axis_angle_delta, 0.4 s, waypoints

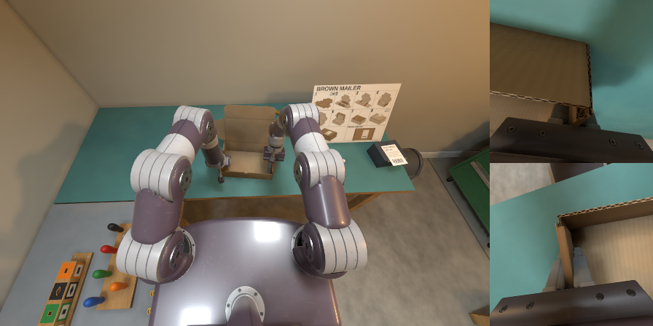R 461 -147 787, -31 3 -95, 10 99 0, 13. L 512 94 788, 49 -5 -87, 10 100 0, 13. Base. Head -2 60. Camera 10 -2 1624, 50 -1 -86, -3 -100 0

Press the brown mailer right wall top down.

right position: 0.0 -0.3 -0.1; rotation: -0.89 0.07 0.44 2.2; gripper: 2.8
left position: 0.0 0.2 -0.2; rotation: 0.69 -0.23 0.69 2.2; gripper: 2.8
base: 0.0 0.0 0.0
head: 0.0 -0.2
